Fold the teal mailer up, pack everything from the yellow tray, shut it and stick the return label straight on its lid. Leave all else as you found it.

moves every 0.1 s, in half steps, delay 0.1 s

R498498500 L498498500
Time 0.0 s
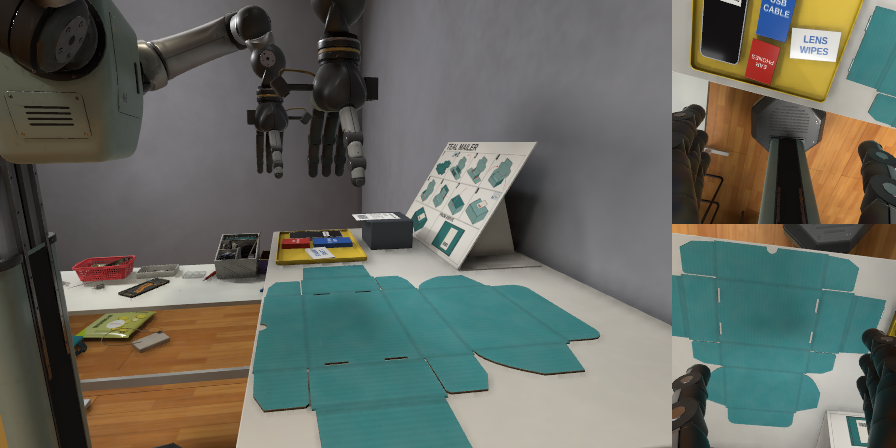C513 R502512385499600500470500595126t500425645i523574647m500574647r477574647e463409329 L464516465499600500530500405126t500576645i523426647m500426647r477426647e433423529

B498497499
B493489495
R496498498 L496498498 B487478489
B481467484
B475458481
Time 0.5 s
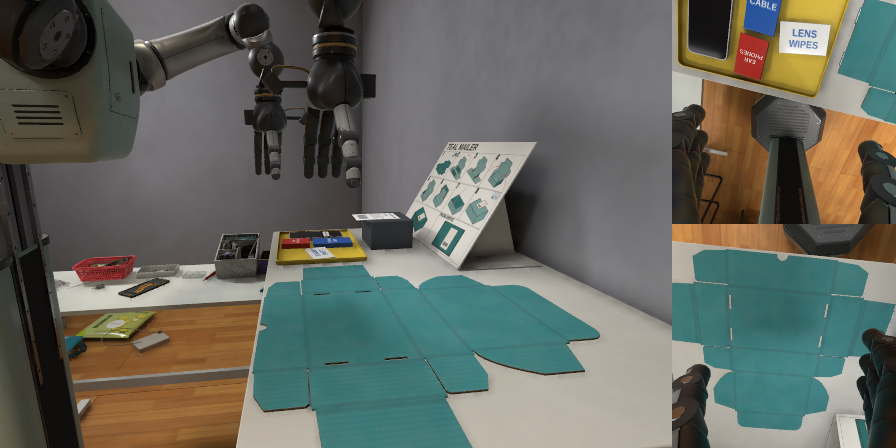C513 R501512380499600499472500596126t500425645i523574647m500574647r477574647e460409322 L463517460499600499528500404126t500576645i523426647m500426647r477426647e434423523

B471451478
B468447475
B466445473
B467447474
B469449476
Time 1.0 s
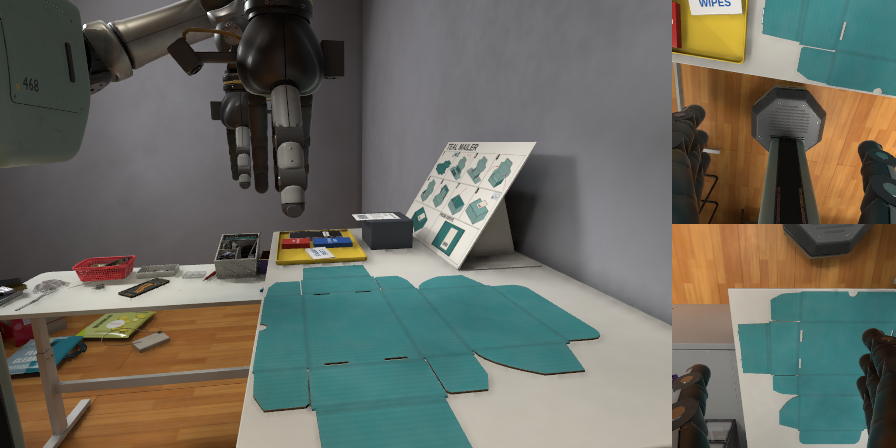C513 R487512333499600500481500598126t500425645i523574647m500574647r477574647e443409285 L458516416499600500519501402126t500576645i523426647m500426647r477426647e435423488

B472453478
B477461481
B482470485
B489481491
B495491496
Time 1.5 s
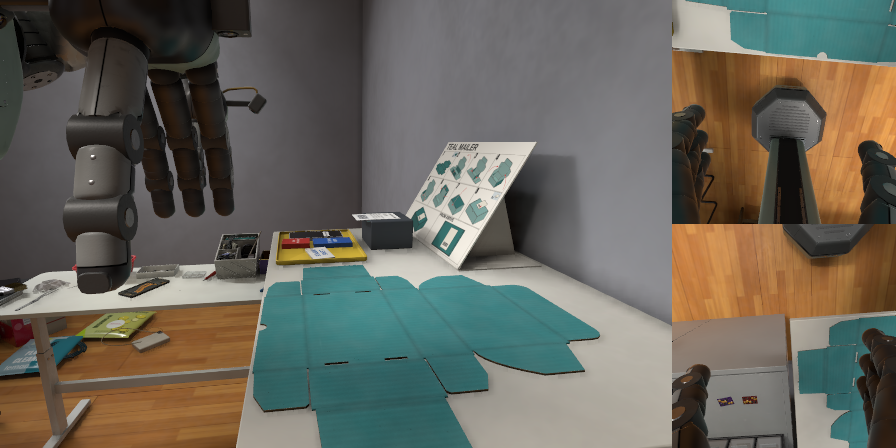C513 R474512300499600501488499599126t500425645i523574647m500574647r477574647e427409254 L451516386499600501512501401126t500576645i523426647m500426647r477426647e433423457

hold
hold
hold
hold
hold
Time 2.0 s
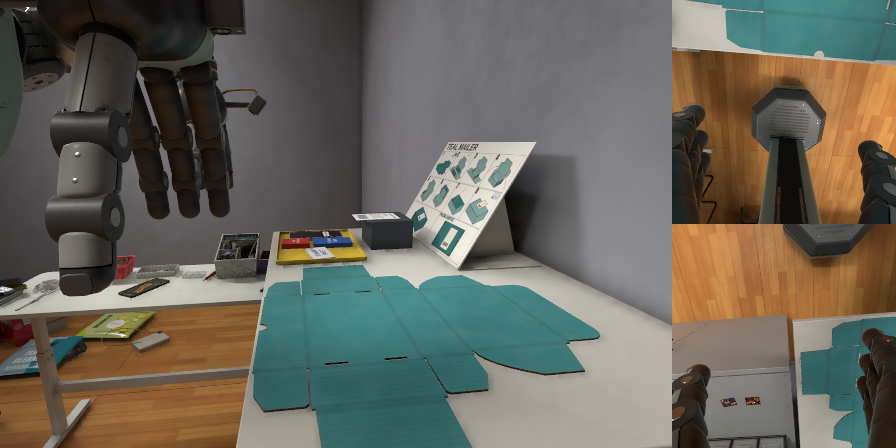C513 R474512301499600500488500599126t500425645i523574647m500574647r477574647e425409251 L451516386499600500512500401126t500576645i523426647m500426647r477426647e433423454

hold
hold
hold
hold
hold
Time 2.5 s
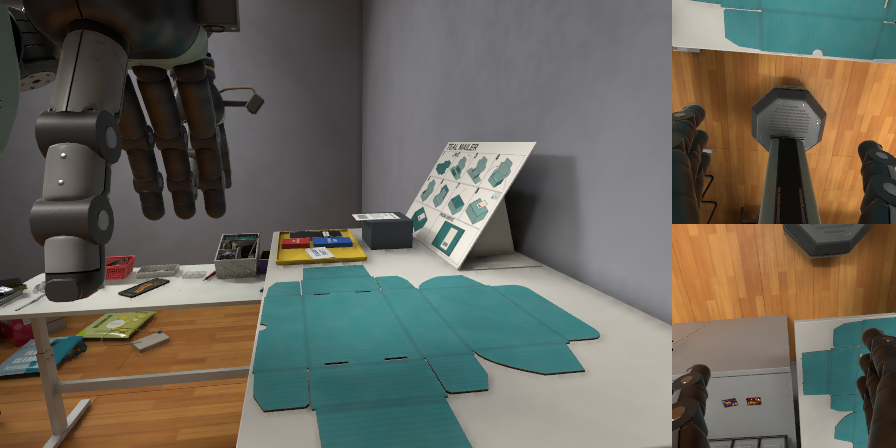C513 R474512300499600500488500599126t500425645i523574647m500574647r477574647e425409251 L451516385499600500512500401126t500576645i523426647m500426647r477426647e433423454

R496506501e503510503 L496506501e502510499
R496520501e503524503 L496520501e502524499
R498532501e503534503 L498532501e502534499
R498528501e503532503 L498530501e499532498
R498514501 L498516501e500518500
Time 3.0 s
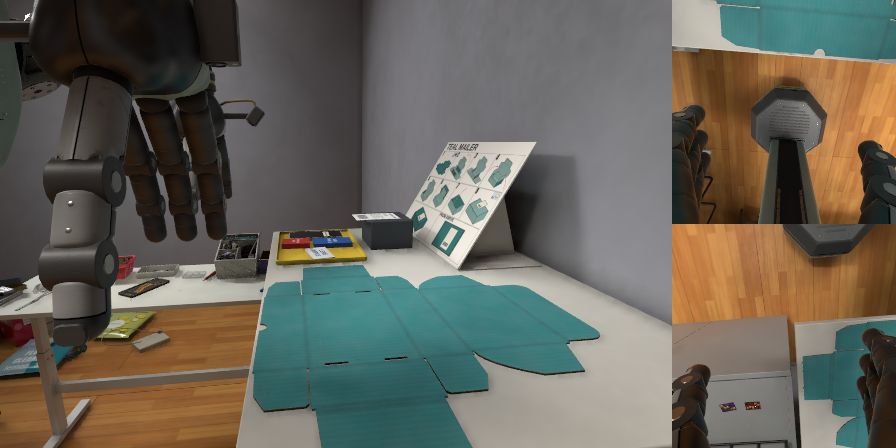C513 R474517299499600500488500599126t500425645i523574647m500574647r477574647e425413251 L451521385499600500512500401126t500576645i523426647m500426647r477426647e433428454

hold
hold
hold
R499500502 L499500502
hold
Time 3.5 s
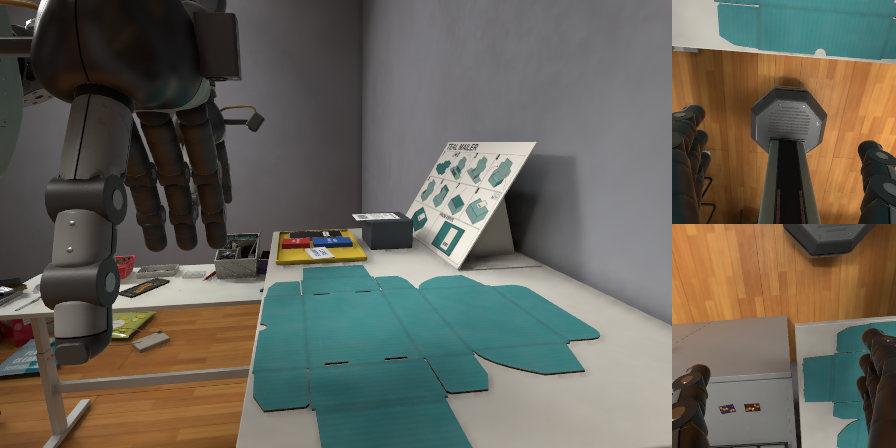C513 R474518299499600500488500599126t500425645i523574647m500574647r477574647e424415251 L451523385499600500512500401126t500576645i523426647m500426647r477426647e433430454

E512497
E538491
E571484
E595478
E602476
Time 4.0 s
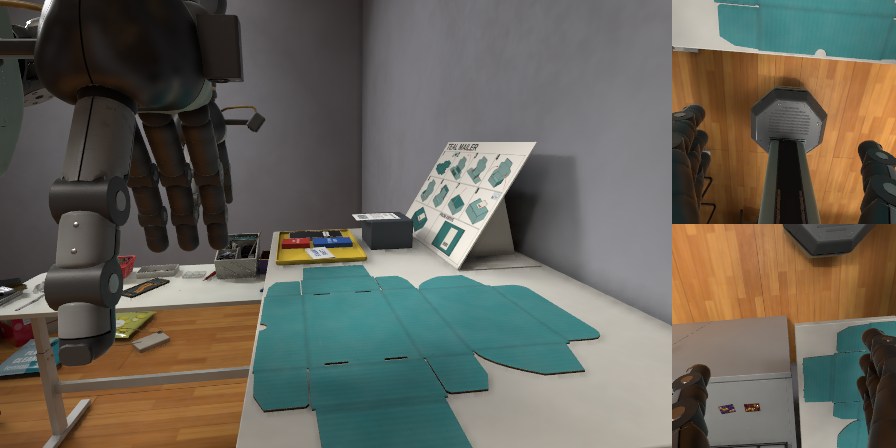C513 R474519299499600500488500599126t500425645i523574647m500574647r477574647e425415251 L451523385499600500512500401126t500576645i523426647m500426647r477426647e433430454

E587479
E556487
hold
hold
hold
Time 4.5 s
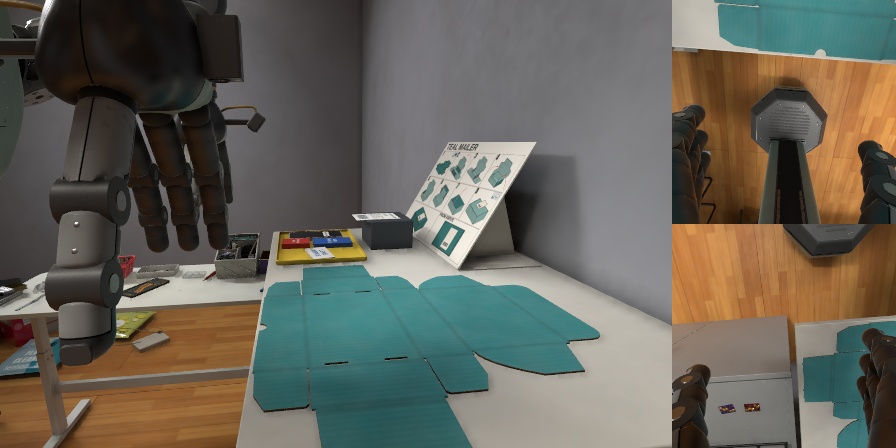C513 R474519300499600500488500599126t500425645i523574647m500574647r477574647e425415251 L451523385499600500512500401126t500576645i523426647m500426647r477426647e433430454

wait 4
R498498499
R499496496501502498500
R502492488501504498500
R506490481501508498500
R508486473501510496500
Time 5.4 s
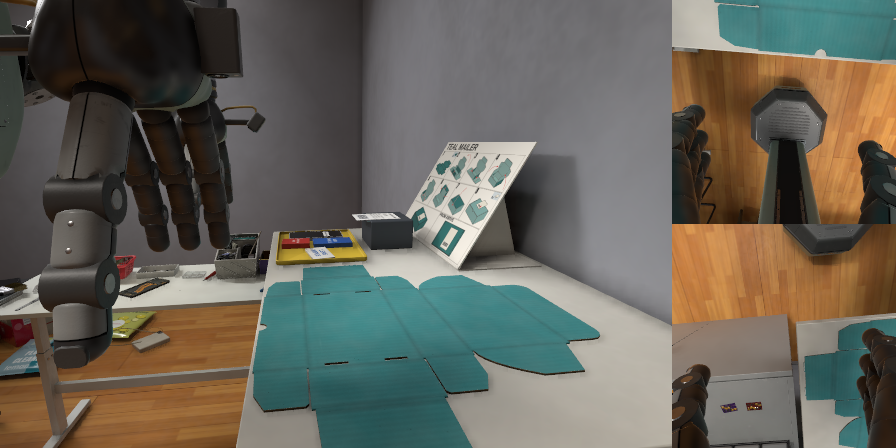C513 R474518299500600501489499599126t500425645i523574647m500574647r477574647e424416250 L451523385499600500512500401126t500576645i523426647m500426647r477426647e433430454

R510484467504512495500e478498483
R510482459504514495500e475498480
R512480454504516495500e472504475
R511480449506516494500e469508472
R509482444506518494500e463510470
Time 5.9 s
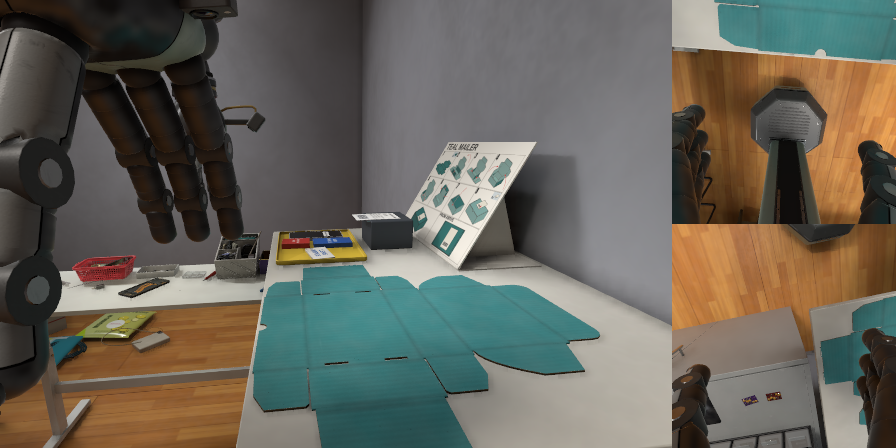C513 R477515290504600503500497600126t500425645i523574647m500574647r477574647e417416244 L451523385499600500512500401126t500576645i523426647m500426647r477426647e433430454

R508482440508520494500e462514467
R507484437510522495500e461520465
R503486436511522493500e459524462
R500492437512522493500e459530462
R498496437514522494500e459536462
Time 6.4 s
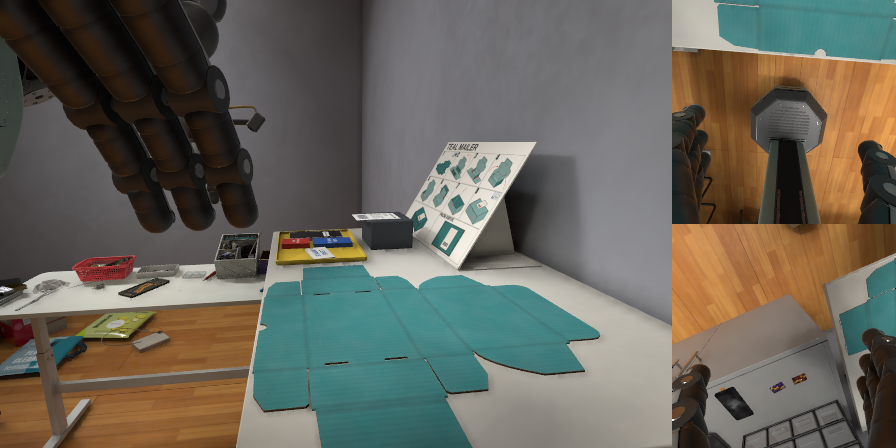C513 R481510272511599511520487597126t500425645i523574647m500574647r477574647e405421234 L451523385499600500512500401126t500576645i523426647m500426647r477426647e433430454

R495504440516522496500e461544463
R494510446518522497500e465550464
R494518452520520498500e470554468
R493526460520518498500
R494534473521516498500
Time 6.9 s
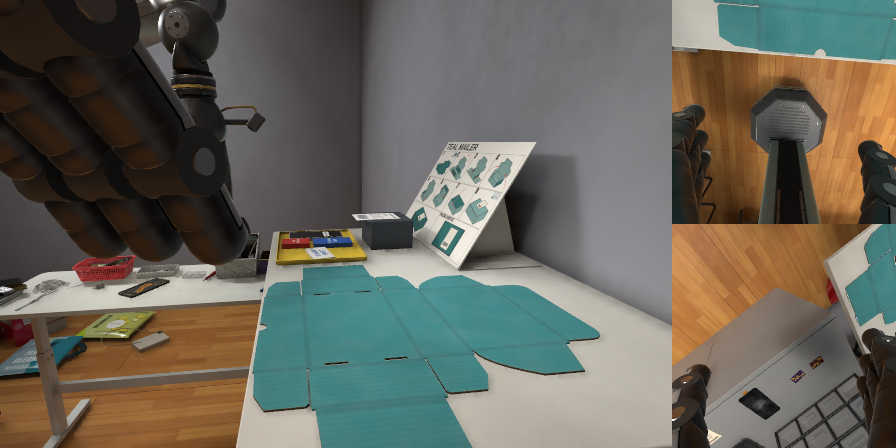C513 R480513256518595525538470588126t500425645i523574647m500574647r477574647e394434223 L451523385499600500512500401126t500576645i523426647m500426647r477426647e433430454

R496540484523514501500
R499544496525510501500e496576480
R503548509525506501500e507582485
R509550526524504503500e517582491
R513550540522500503500e527582494
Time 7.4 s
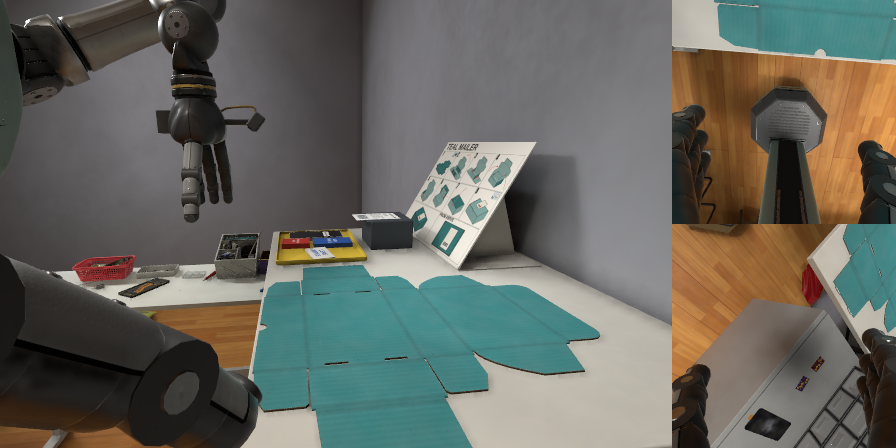C513 R481524254521588543547452574126t500425645i523574647m500574647r477574647e390454217 L451523385499600500512500401126t500576645i523426647m500426647r477426647e433430454

R517548553522496503500
R522544565520494502500e546576508
R525540575520490504500e555570517
R529532584516486503500e564558524
R532524593514484502500e570548530
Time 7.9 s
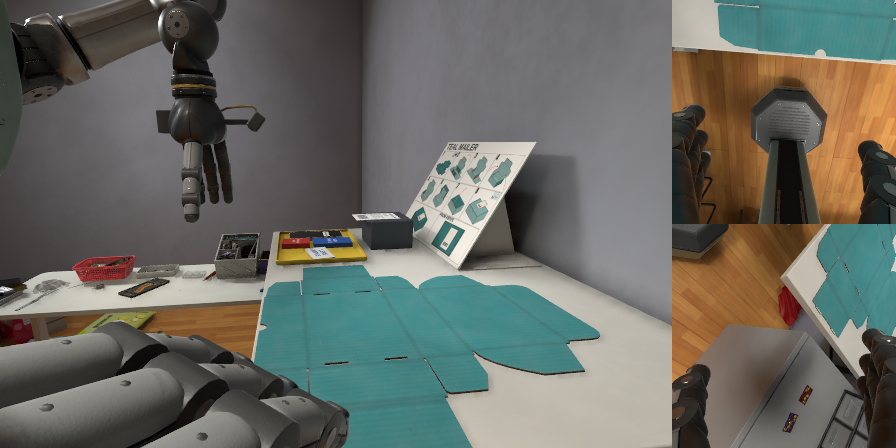C513 R486537268516578561546440565126t500425645i523574647m500574647r477574647e400474218 L451523385499600500512500401126t500576645i523426647m500426647r477426647e433430454

R529518597512482502500e577540534
R529510597508480500500e580528539
R528504594502478501500e580514546
R526496592498478499500e579504549
R524492591497476497500e582492552
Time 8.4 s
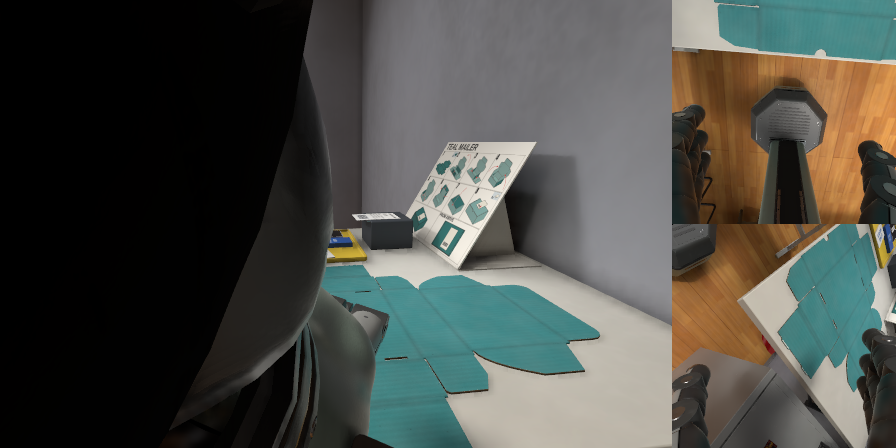C513 R494541291504572569537435566126t500425645i523574647m500574647r477574647e420483227 L451523385499600500512501401126t500576645i523426647m500426647r477426647e433430454

R522488584495476496500e577484555
R520484577490478497500e572474558
R519484573487480496500e568462558
R517484566483480495500e567458562
R515486559481480494500e562454565
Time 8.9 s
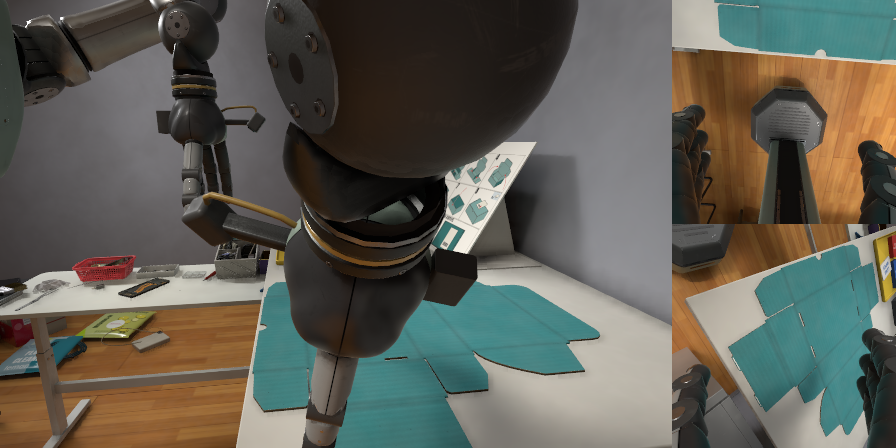C513 R501539316490577563518439577126t500425645i523574647m500574647r477574647e439477242 L451523385499600500512501401126t500576645i523426647m500426647r477426647e433430454

R515488555477482493500e554450569
R515490546473484494500e550444576
R514494538471486493500e544444576
R515494527471488491500e535448571
R517488520471490491500e530450572
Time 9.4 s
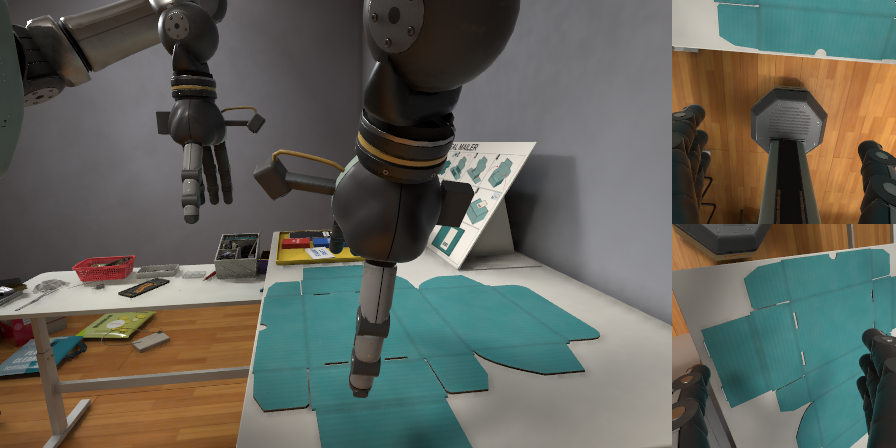C513 R506537328485589542501457590126t500425645i523574647m500574647r477574647e453463259 L451523385499600500512501401126t500576645i523426647m500426647r477426647e433430454

R515490511473492492500e523452568
R517488507474492490500e517454562
R518486501476494489500e514464557
R517484499478496489500e511464554
R516484496480498490500e507468546
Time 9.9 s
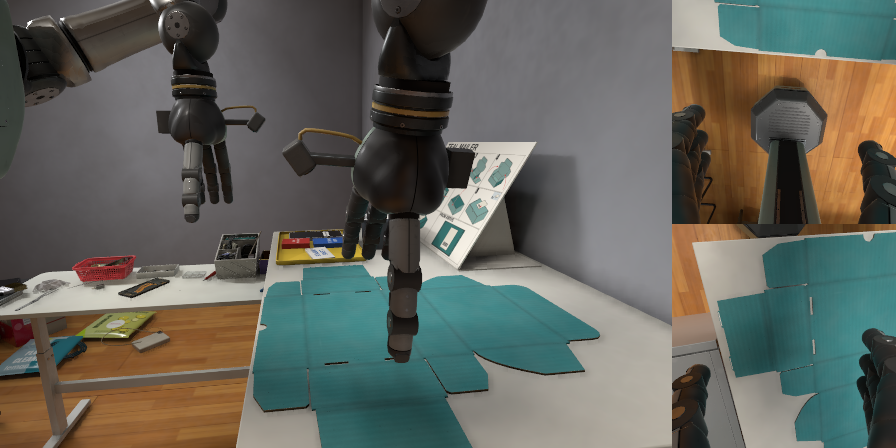C513 R512535330491598518491481598126t500425645i523574647m500574647r477574647e458451275 L451523385499600500512500401126t500576645i523426647m500426647r477426647e433430454

R514482496482498490500e504472541
R512484495485498493500e503478539
R510484495487498494500e503484532
R507488496491500495500e503488526
R502492499495500496500
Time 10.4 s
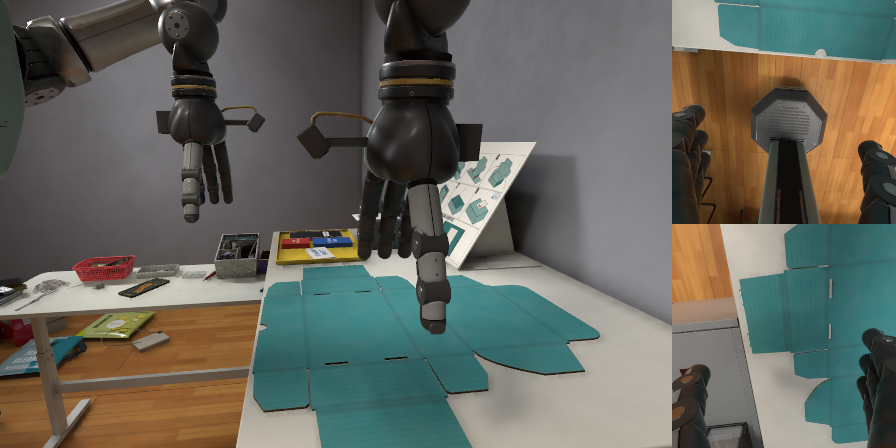C513 R516531329497600504488496599126t500425645i523574647m500574647r477574647e458443284 L451523385499600500512500401126t500576645i523426647m500426647r477426647e433430454

R501496498
hold
hold
hold
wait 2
R494496500
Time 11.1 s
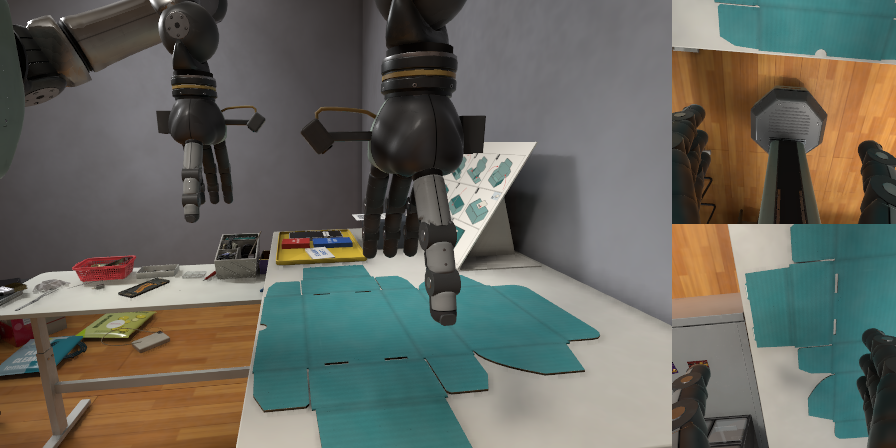C513 R518530328500600500488500599126t500425645i523574647m500574647r477574647e458442285 L451523385499600500512500401126t500576645i523426647m500426647r477426647e433430454

hold
hold
hold
R503508497507486496500t500502500i500497500m500497500r500497500e498500487 L523506522496474507500t500497500i500503500m500503500r500503500e491498516
R511518493517472493500t500506500i500494500m500494500r500494500 L550512542490450514500t500494500i500506500m500506500r500506500e485508535
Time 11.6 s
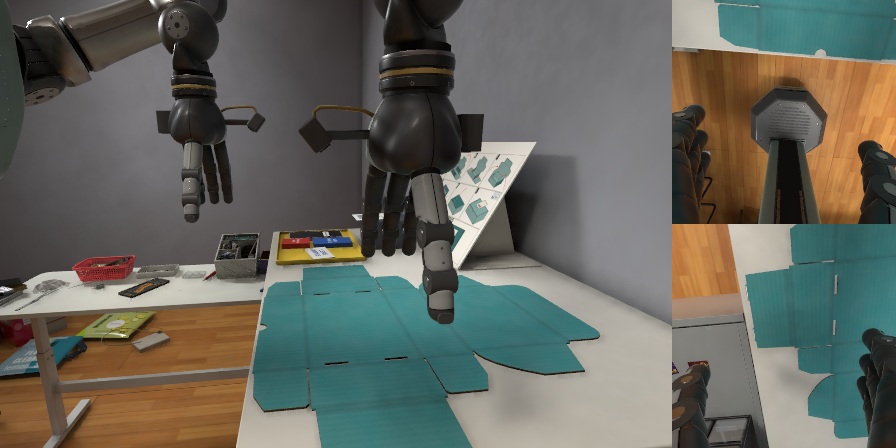C513 R517530328500600501487499599126t500425645i523574647m500574647r477574647e458441285 L451523386499600500513500401126t500576645i523426647m500426647r477426647e433430454

R514522490519468491500t500509500i500491500m500491500r500491500 L563514553486438517500t500491500i500509500m500509500r500509500
R514524490519468491500t500511500i500490500m500490500r500490500 L561516552486438519500t500490500i500510500m500510500r500510500
R511522493521468492500t500510500i500490500m500490500r500490500 L560516550488440517500t500490500i500511500m500511500r500511500
R509524492521468492500t500508500i500490500m500490500r500490500 L558516551488440517500t500492500i500511500m500511500r500511500
R509524492522468490500t500506499i500489499m500489499r500489499 L556516549488440517500t500494500i500511500m500511500r500511500
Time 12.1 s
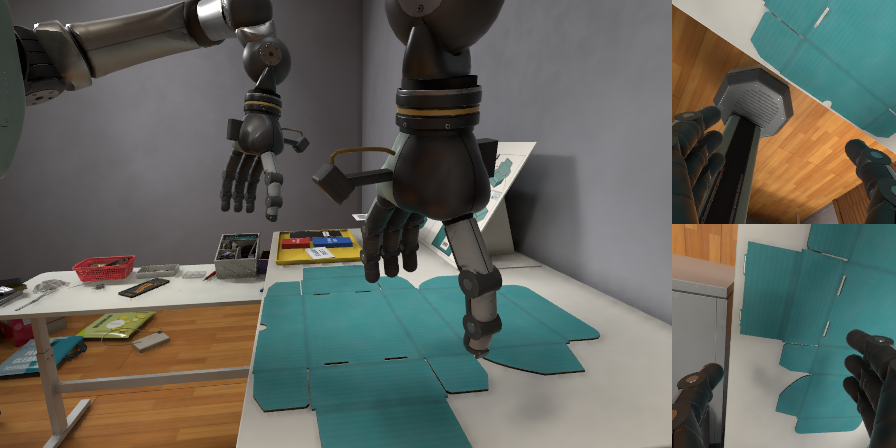C513 R521536326504598520458483589104t500438646i523560647m500560647r477560647e456445273 L468527399486598484565497424104t500563645i523441647m500441647r477441647e430437464

R509526492522468490500t500506500i500489500m500489500r500489500 L558516551488438517500t500494500i500511500m500511500r500511500
R506526495521468492500t500506500i500489500m500489500r500489500 L558516551489440515500t500493500i500511500m500511500r500511500
R506526495519468491500t500508499i500489500m500489500r500489500 L558516551487440515500t500492500i500511500m500511500r500511500
R505528497519468491500t500509499i500489500m500489500r500489500 L556516549486440517500t500491499i500511500m500511500r500511500
R505528497521468492500t500509500i500495500m500495500r500495500 L556514549488440517500t500491499i500505500m500505500r500505500
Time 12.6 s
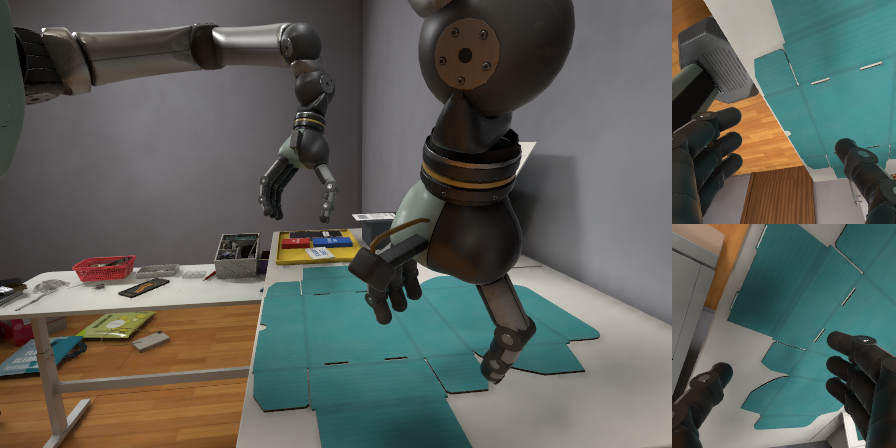C513 R524544325502592540432472567079t500447645i523543647m500543647r477543647e455452265 L484532412485592464596505472079t500554646i523457647m500457647r477457647e429447471

R503528497521468492500t500509500i500495500m500495500r500495500 L556514549489440515500t500490500i500505500m500505500r500505500
R501528496519470491500t500510500i500496500m500496500r500496500 L556516549489440515500t500490500i500504500m500504500r500504500
R502528499517474493500t500510500 L556516551488440517500t500490500
R502528501514480494500t500502500i500497500m500497500r500497500 L554518548486438517500t500498500i500503500m500503500r500503500
R502528501507488496500t500511499i500492499m500492499r500492499 L553526546487438515500t500489499i500508499m500508499r500508499
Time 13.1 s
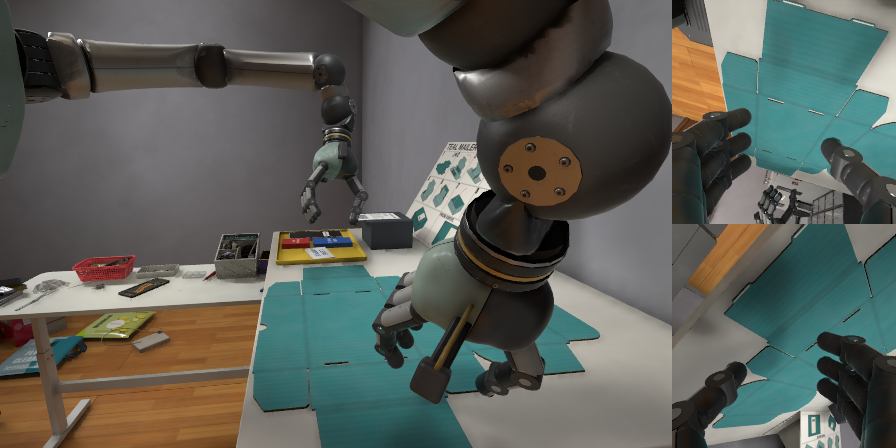C513 R525552325494583555415467541059t500459645i523536647m500536647r477536647e456460266 L500536425495586449594521526059t500541645i523464647m500464647r477464647e429457473

R500524500t500502500i500499500m500499500r500499500 L548540542489442515500t500498500i500500499m500500499r500500499
Rt500504500i500499500m500499500r500499500 L535558528493462510500t500496500i500501500m500501500r500501500
R498502499t500499500i500503500m500503500r500503500 L525574514496480505500t500501500i500496500m500496500r500496500
L513568504500492500500
Ri500502500m500502500r500502500 L506550500
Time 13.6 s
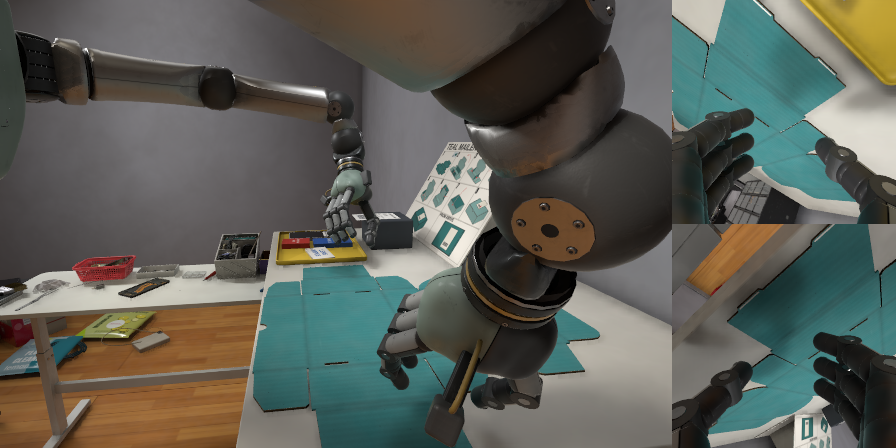C513 R526556325493582556413468537053t500463645i523534646m500534646r477534646e457464268 L511551433506582443576534556053t500537645i523466646m500466646r477466646e432469471

L502526501
hold
hold
hold
hold
L496498499
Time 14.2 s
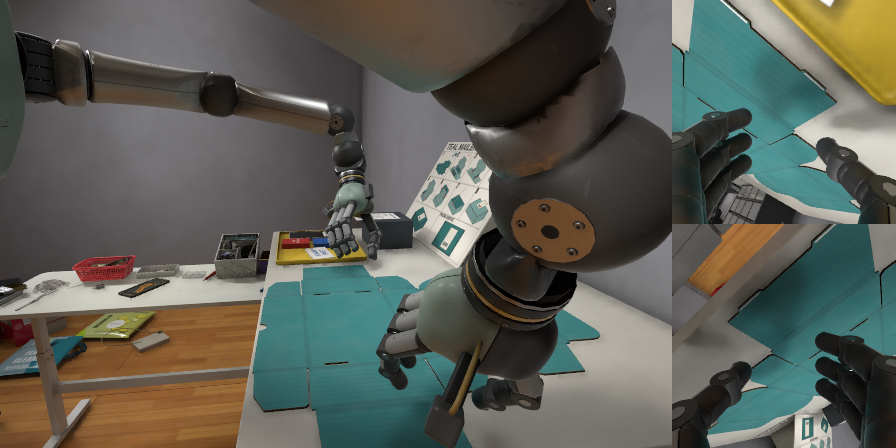C513 R526556325493582556413468537055t500462645i523535646m500535646r477535646e457464268 L512557433507582443576533556056t500538645i523464646m500464646r477464646e433473469

L494496498
L492496498
hold
hold
L497498497
hold
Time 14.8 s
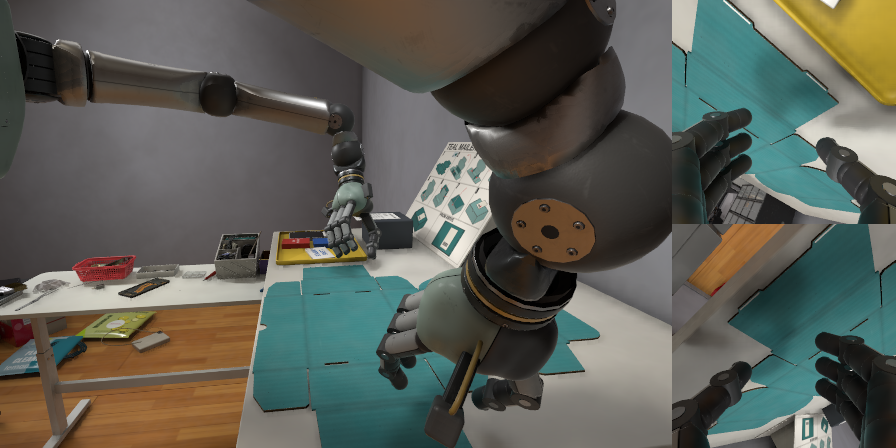C513 R526556325493582556413468537055t500462645i523535646m500535646r477535646e457464268 L512556433507582443576533556056t500538645i523464646m500464646r477464646e432473470

R498504499 L496502499
R496514499 L496512501
R497522497 L496520501
R497524497 L498522499
R496522499 L498518499
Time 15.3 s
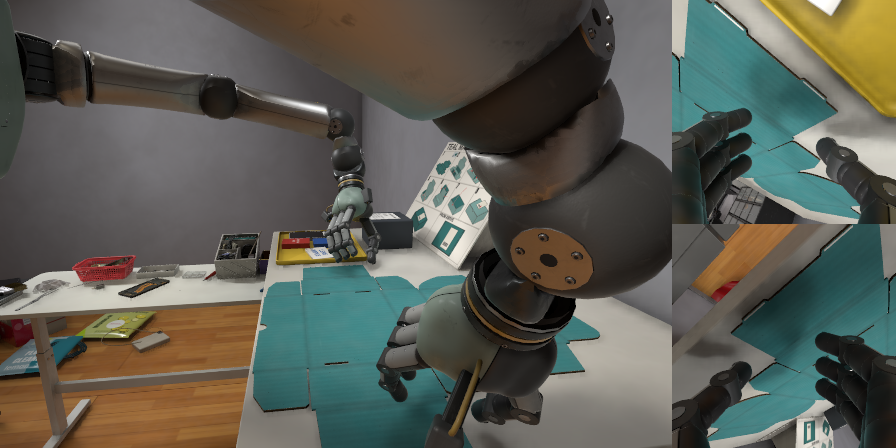C513 R526560325493582556413468537055t500462645i523535646m500535646r477535646e457466268 L512560433507582443576533556056t500538645i523464646m500464646r477464646e433475469

R496516499 L496514501
R486510498 L484510499
R464508495 L461510496
R445508494 L444508493
R438506491e476492455 L435508493e460506548
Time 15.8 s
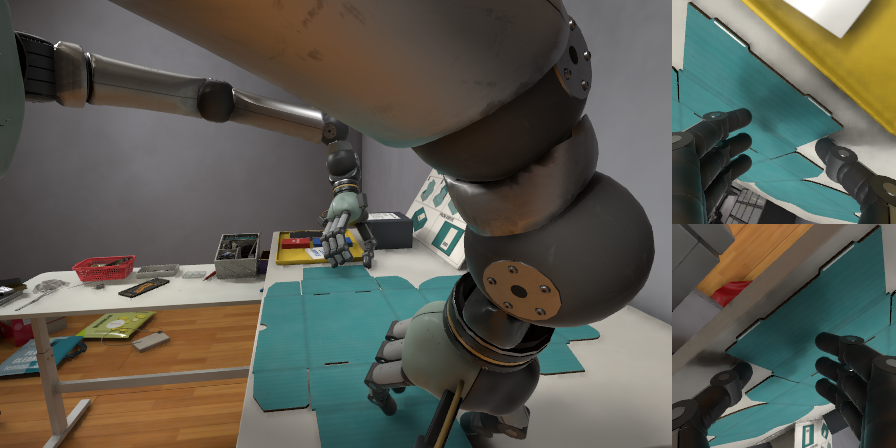C513 R522562324494582556412469537054t500463645i523535646m500535646r477535646e456468265 L508562432508582443576531556055t500537645i523464646m500464646r477464646e430476473

R450498493e483488468 L447500494e470498535
R476482497 L475484499
R500466506497506503500t500497501i500503500m500503500r500503500 L488462490502504499500t500497500i500503500m500503500r500503500
R507456519489518507500t500498500 L473442473510510488500t500493500i500506500m500506500r500506500
R504460535483528507500 L443446453519518479500t500490500i500510500m500510500r500510500
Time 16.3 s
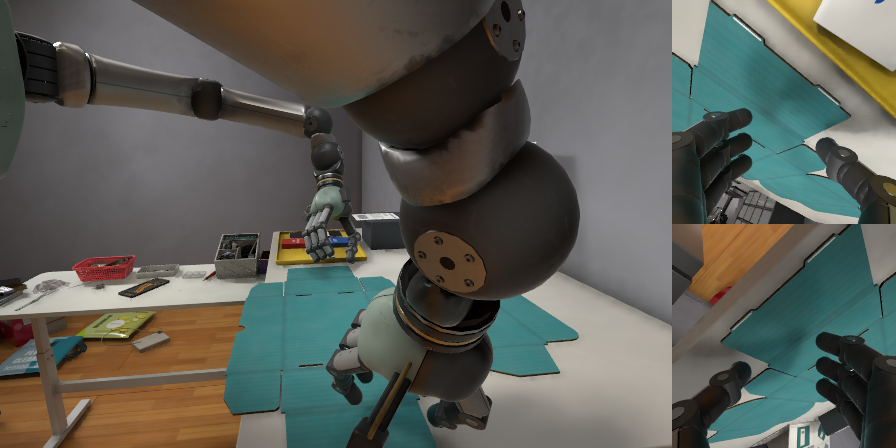C513 R515559324494583556414468539056t500462645i523536646m500536646r477536646e452464257 L500558431508583444577531556055t500537645i523464646m500465646r477465646e422474482

R503476551479532508500 L429464438528526471500i500507500m500507500r500507500
R507492559479532508500 L427486430531530468500t500493499i500503500m500503500r500503500
R513500560481532509500 L432498427531530466500t500499500
R515504561481532509500 L431502426531532466500t500497500i500503500m500503500r500503500
R513502560479532506500 L429500426531532466500t500494499e519486487
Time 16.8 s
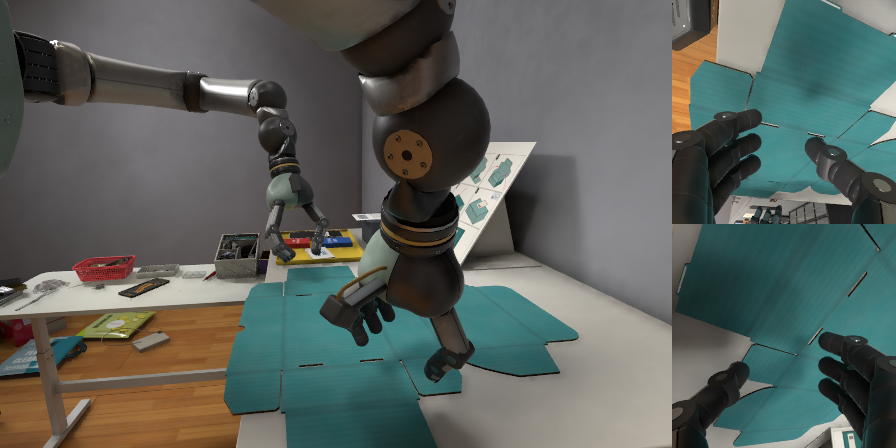C513 R518554336502591541431472567059t500460645i523538646m500538646r477538646e456460267 L484551415520591463592496540037t500527645i523473646m500473646r477473646e413470489

R511500560479532506500 L429500426531530466500t500483495i500509498m500509498r500509498
R510500562479532506500 L427500425531530466500t500499500i500501500m500501500r500501500
R510502562479532508500 L429502426531530466500t500498500i500502500m500502500r500502500
R513502560481532509500 L431506426531530466500t500506502i500499501m500499501r500499501
R511504560481532507500 L440516429528528469500e597490381
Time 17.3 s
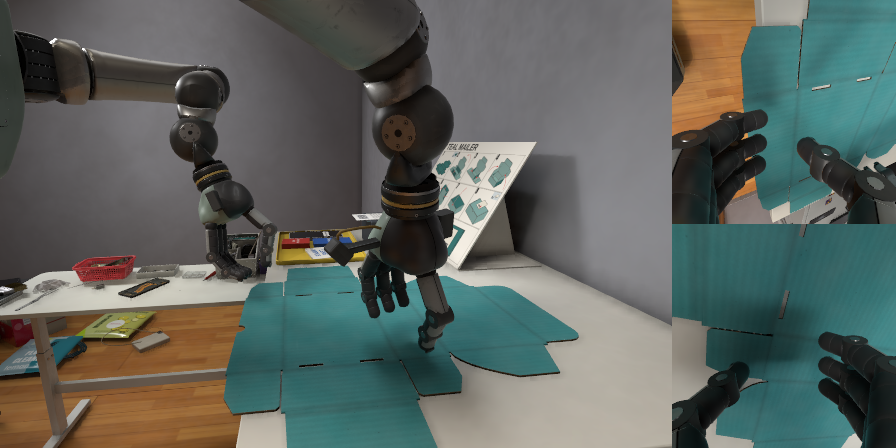C513 R522555353504598521456483588060t500460645i523538646m500538646r477538646e463460291 L465551396542589480591459505025t500520643i523477646m500477646r477477646e424468480

R510506555479530506500e492518648 L461530438522522475500e589482368
R508508550481528507500e478532659 L480538450516514482500t500502501e567488378
R505512539484524505500e467544647 L493534469e536492425
R501522525486520504500e458562629 L499530483502502499500
R503508518492512500500e465552588 L500518492
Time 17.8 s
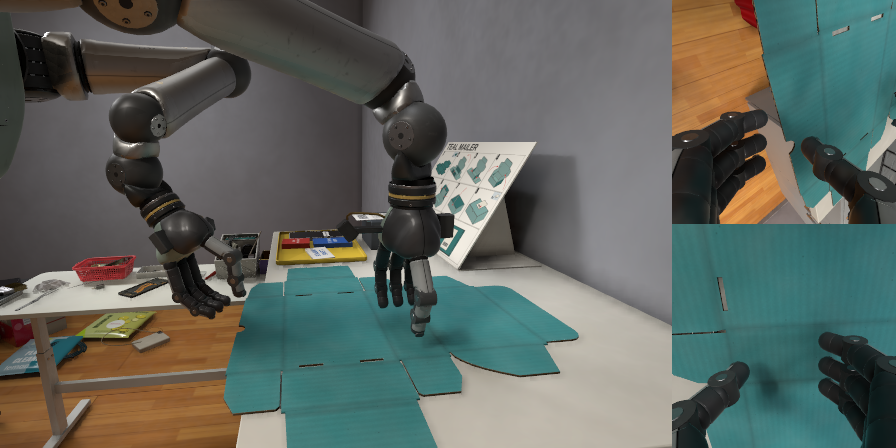C513 R525558366500600503483497598060t500460645i523538646m500538646r477538646e460466328 L457559381556582487580442482029t500524645i523477646m500477646r477477646e443465451

R499498510
R497496497
hold
hold
hold
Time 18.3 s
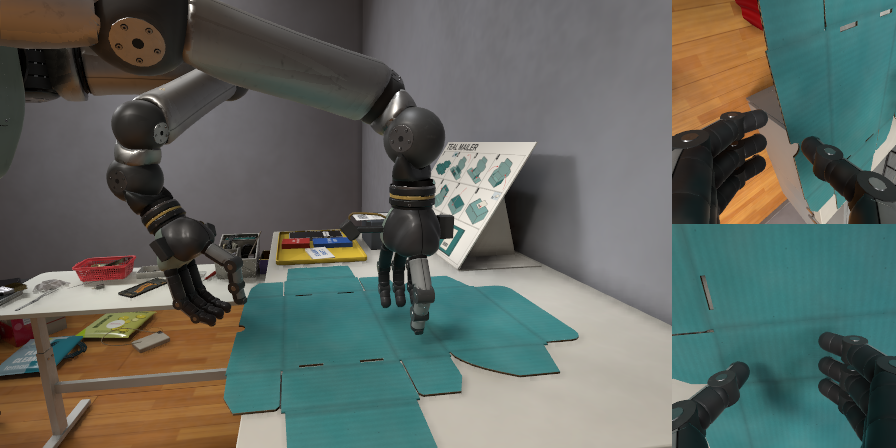C513 R526559369500600500488500599060t500460645i523538646m500538646r477538646e455472339 L457562381556582487580443481029t500524645i523477646m500477646r477477646e444466450

hold
R492498493 L499498498
L499498498
hold
R494496498500500500500
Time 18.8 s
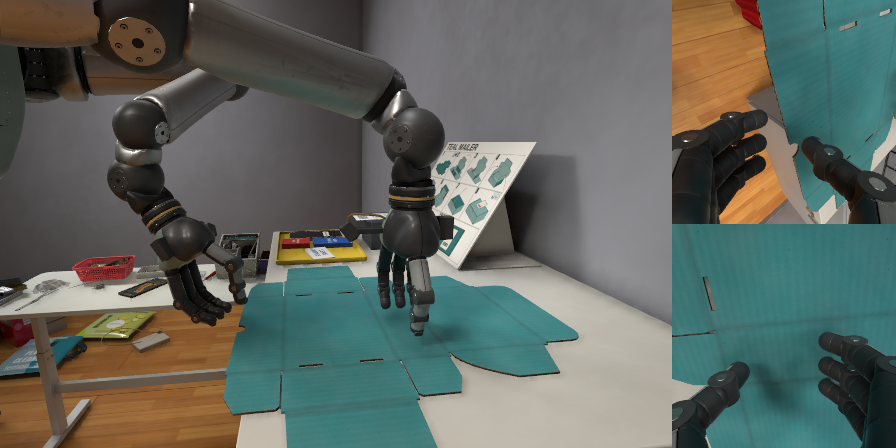C513 R526559368500600500488501599060t500460645i523538646m500538646r477538646e456472339 L457561381556582487580443481029t500524645i523477646m500477646r477477646e444466450

R494496498
hold
Re505492491
Re509482484
Re508478481
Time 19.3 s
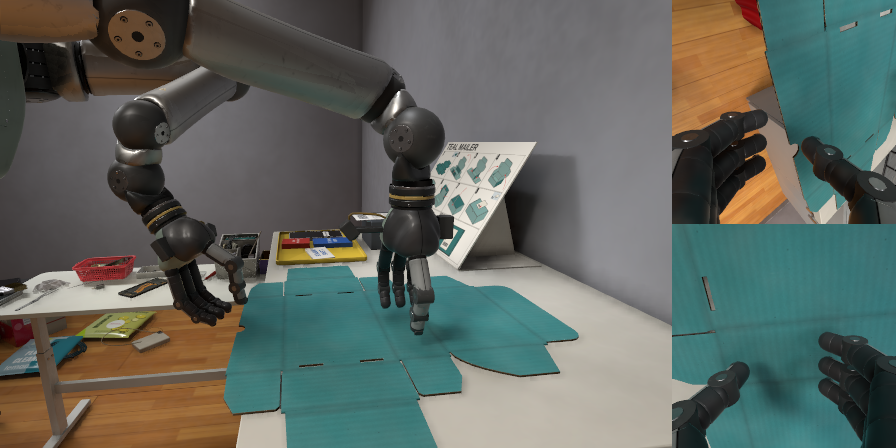C513 R526559369500600499488501599060t500460645i523538646m500538646r477538646e456471338 L457562381556582487580443481029t500524645i523477646m500477646r477477646e444466450

Re509480486
R494502498e502492494 L499502498
R501518496 L507518496500498500500
R505534497e484568537 L518530497
R502534499e480568531 L525524499
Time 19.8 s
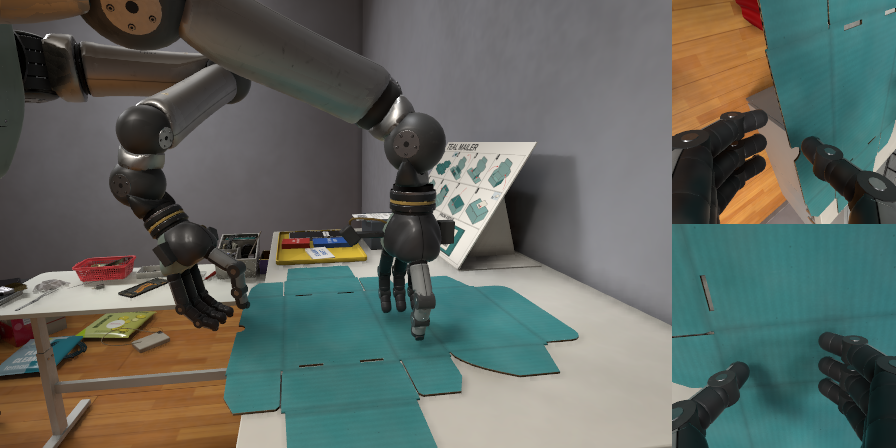C513 R526562368500600499488501599060t500460645i523538646m500538646r477538646e457468335 L459564380556582487580443482029t500524645i523477646m500477646r477477646e444468450

R496524501 L529510502
R493520496 L530500503
L529496501
Ri500501501 L521484500
Rm500501501 L511468499
